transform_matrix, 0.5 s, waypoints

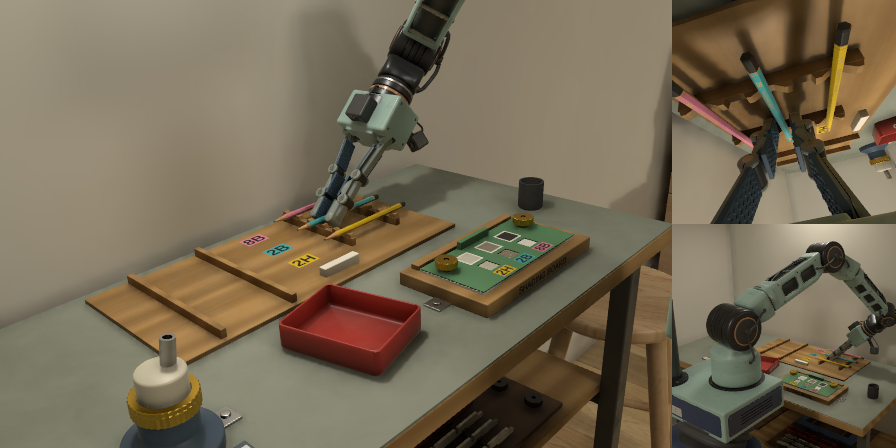R 612 36 32, 0 71 -71, -100 1 1, 17. Base. Camera -62 663 396, 67 -63 -39, -70 -71 -6
matrix: -0.011 -1.000 -0.004 0.612 -0.707 0.005 0.707 0.036 -0.707 0.011 -0.707 0.032; gripper: 0.017
base: 0.000 0.000 0.000

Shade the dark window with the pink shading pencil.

matrix: -0.012 -1.000 -0.004 0.623 -0.705 0.005 0.709 0.018 -0.709 0.011 -0.705 0.050; gripper: 0.030
